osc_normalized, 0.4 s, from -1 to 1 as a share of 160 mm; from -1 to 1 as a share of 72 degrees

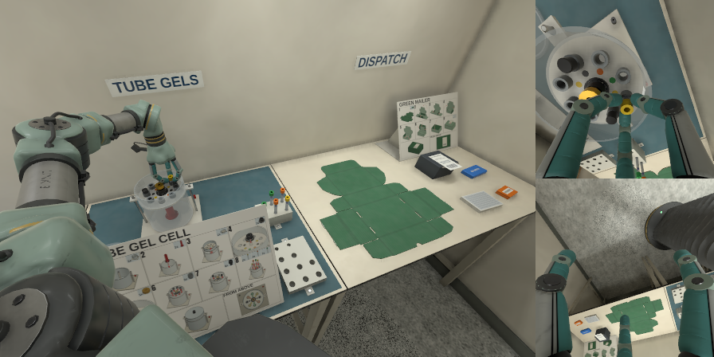R 308 -460 1345, 0 0 -100, 0 100 0, 142, tips 0 -82 147, 71 41 147, -71 41 147. L 421 678 1032, 0 0 -100, 62 78 0, 17, tips 0 18 147, 13 -5 146, -15 -8 146. Base. Head 33 40. Camera 96 47 1549, 64 41 -65, 54 -84 0

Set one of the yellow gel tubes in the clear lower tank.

[0.000, 0.000, 0.000, 0.000, 0.000, 0.000, -1.00, 0.000, 0.000, 0.000, 0.000, 0.000, 0.000, 0.000, 0.000, 0.000, 0.001, -0.004, 0.006, 0.000, 0.000, 0.000, 0.70, 0.000, 0.004, -0.006, 0.015, -0.013, 0.001, 0.000, 0.000, 0.000, 0.000, 0.000, 0.000, 0.000, 0.000]
